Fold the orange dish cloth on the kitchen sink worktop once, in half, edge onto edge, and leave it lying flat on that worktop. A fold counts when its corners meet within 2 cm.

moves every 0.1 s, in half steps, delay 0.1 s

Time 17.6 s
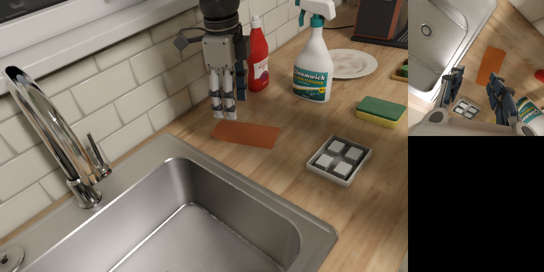C539 R503584383500600501538500592066e559482338

R513488488498500499540
R504496495498500499540
R501500498498500499532
hold
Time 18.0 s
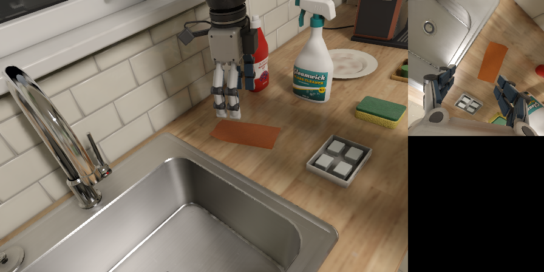C539 R505581380500600500538500592101e561476335

hold
hold
hold
hold
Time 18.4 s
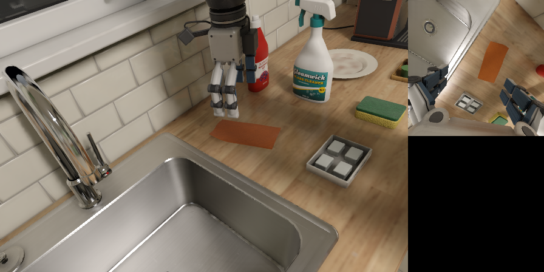C539 R506581380500600500538500592120e561477336

hold
hold
hold
hold
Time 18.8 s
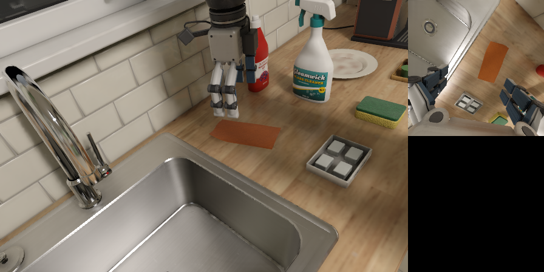C539 R506581380500600500538500592120e561477336

hold
hold
hold
hold
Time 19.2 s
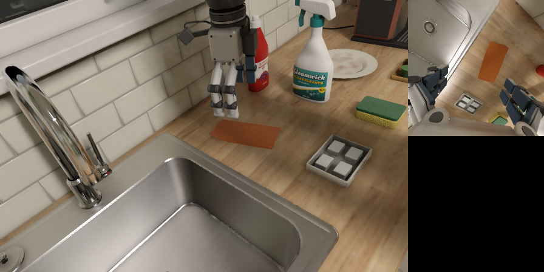C539 R506581380500600500538500592120e561477336

done
